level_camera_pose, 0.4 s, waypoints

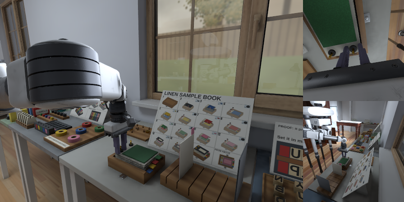R -125 322 592, 2 100 1, -57 1 -82, 25. Base. Camera 392, 0 21 98, 100 1 0
R469580398502600501443501418025 B500500500

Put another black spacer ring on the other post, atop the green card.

R470575398500600501443501418065
